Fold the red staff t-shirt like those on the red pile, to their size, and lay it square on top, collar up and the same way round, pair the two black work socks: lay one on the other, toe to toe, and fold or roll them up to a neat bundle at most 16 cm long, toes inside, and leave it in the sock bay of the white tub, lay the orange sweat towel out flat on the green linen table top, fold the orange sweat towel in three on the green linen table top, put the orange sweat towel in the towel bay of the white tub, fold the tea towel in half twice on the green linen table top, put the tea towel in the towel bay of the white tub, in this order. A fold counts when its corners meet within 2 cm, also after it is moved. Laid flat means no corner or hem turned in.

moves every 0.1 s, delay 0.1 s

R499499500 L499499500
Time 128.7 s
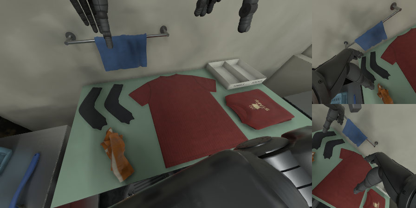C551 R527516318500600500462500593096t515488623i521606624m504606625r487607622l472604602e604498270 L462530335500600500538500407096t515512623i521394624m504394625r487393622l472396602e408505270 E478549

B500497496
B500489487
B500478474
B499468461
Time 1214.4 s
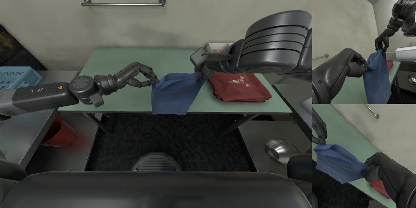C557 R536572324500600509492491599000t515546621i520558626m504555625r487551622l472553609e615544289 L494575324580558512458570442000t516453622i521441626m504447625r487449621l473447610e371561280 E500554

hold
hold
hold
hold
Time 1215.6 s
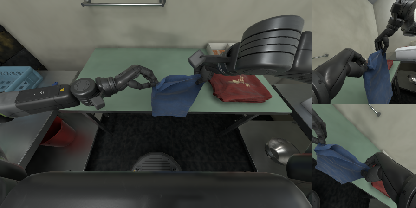C557 R536575324500600507493493600000t515546621i520558626m504555625r487551622l472553609e615545289 L494578324580558512458570442000t516453622i521441626m504447625r487449621l473447610e371563279 E500554

R501522496493502499500 L501522496
R500522497493502499500 L500523497
R501523498493502500500 L500523497
R501523498495502500500 L500524497
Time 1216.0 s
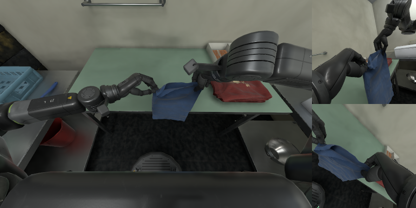C557 R536584322501600497496503600000t515546621i520558626m504555625r487551622l472553609e615548290 L494586322580558511458570442000t516453622i521441626m504447625r487449621l473447610e372571278 E500554

R500524498497501500500 L500524498
R500525498498500500500 L500526499
R500527499 L500526499
R501527499499500500500 L500527499
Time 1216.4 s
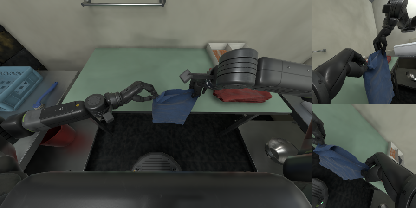C557 R536593322501600493497507600000t515546621i520558626m504555625r487551622l472553609e615553290 L494596322580558511458570442000t516453622i521441626m504447625r487449621l473447610e373580274 E500554

R500527499e501510498 L500526498
R500525499499500500500 L500525499
R500522500 L500523499
R500518500499500500500 L499519500
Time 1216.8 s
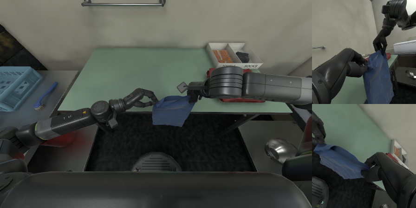C557 R536604321501600491496509600000t515546621i520558626m504555625r487551622l472553609e615557289 L494606322580558511458570442000t516453622i521441626m504447625r487449621l473447610e375590270 E500554

R500515500 L500515500
R500511503 L500511504499501500500
R501509508 L500508508498501500500
R500506516501500500500 L500506516497501500500
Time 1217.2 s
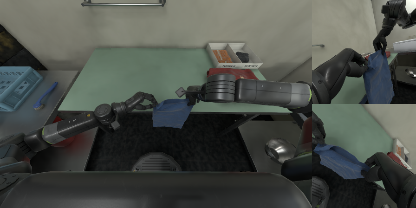C557 R536610322501600491497509599000t515546621i520558626m504555625r487551622l472553609e615561289 L494612323581558510457569442000t516453622i521441626m504447625r487449621l473447610e377596266 E500554

R500505522502500500500 L500504523
R500504527 L500504528498500501500
R501504528502500500500 L500504528497500501500
R501504527 L500504527497501501500
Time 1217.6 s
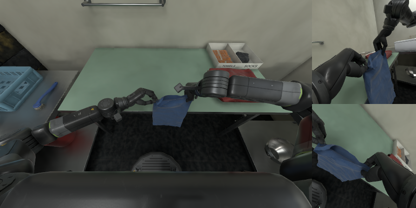C557 R536612331501600492496508600000t515546621i520558626m504555625r487551622l472553609e614562290 L494614331580559508457567440000t516453622i521441626m504447625r487449621l473447610e380596271 E500554

R500505524502500500500 L500505525498501500500e511504513
R500506522 L500506523498501500500e511506511
R500506521502500500500 L500507522e511505511
R500507521 L500507522499500501500e511502512
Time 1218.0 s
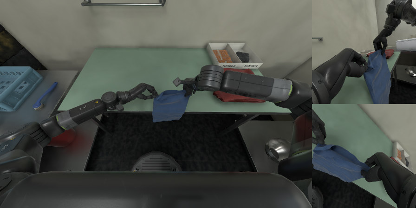C557 R536614340501600494496506600000t515546621i520558626m504555625r487551622l472553609e612563292 L494617341580559505456565438000t516453622i521441626m504447625r487449621l473447610e383597276 E500554

R500507521502500500500 L500507521499501502500e511501512
R501508521 L500507521498501502500e512501512
R501507521502500500500 L500507522e512501513
R500507521 L500507522498500501500e512501513
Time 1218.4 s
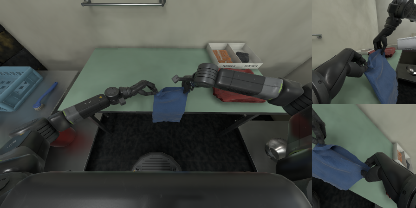C557 R537618349501600495496505600000t515546621i520558626m504555625r487551622l472553609e610565294 L494620349579561502454563438000t516453622i521441626m504447625r487449621l473447610e388598281 E500554

R500506521502501500500 L500506521e512501513
R500505521 L500505521
R500505521502500500500e493500506 L500505521
R501505521 L500505522500499500500
